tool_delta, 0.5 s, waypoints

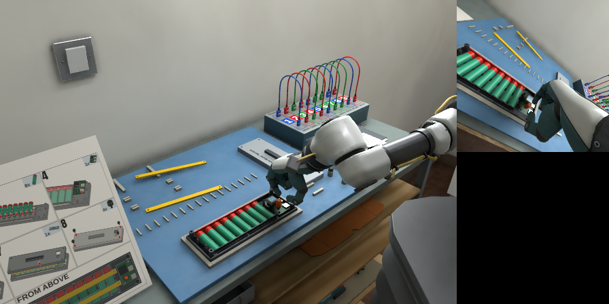R 120 538 693, -1 100 1, -62 -1 78, 8, tips 17 31 106, 17 65 113, 7 43 74, -10 40 66, -21 39 60. Base. Camera 595, -1 51 86, 100 1 0

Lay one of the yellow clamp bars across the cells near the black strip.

R499499499500500500499i500498495m500500500r500500499l500500500 B502502498
